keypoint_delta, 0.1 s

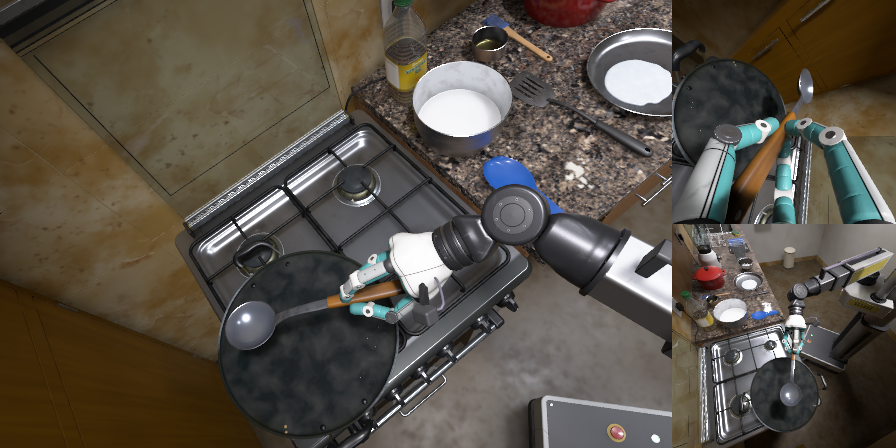R -78 587 184, -86 47 -21, -44 -44 78, 11, tips 0 -15 146, 8 5 145, -15 8 146. Camera 809, -15 88 45, 99 17 0

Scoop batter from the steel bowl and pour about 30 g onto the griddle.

R534501519491497528504506511t500511495i493495496m513490492
